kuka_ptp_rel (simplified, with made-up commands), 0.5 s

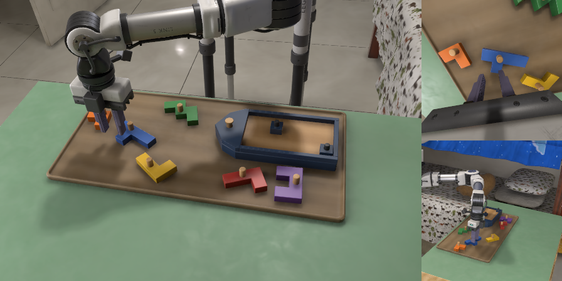R joints -29 97 90 94 83 90 115, 753 -170 52, 1 0 -100, 0 100 0, 30. Torso joints 527. Camera 1328 254 654, -67 -24 -70, -28 96 -6

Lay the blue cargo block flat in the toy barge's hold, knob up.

PTP_REL {A1 -0.01, A2 -0.71, A3 0.76, A4 0.18, A5 0.79, A6 -0.72, A7 -0.12}
GRIP(6.0)
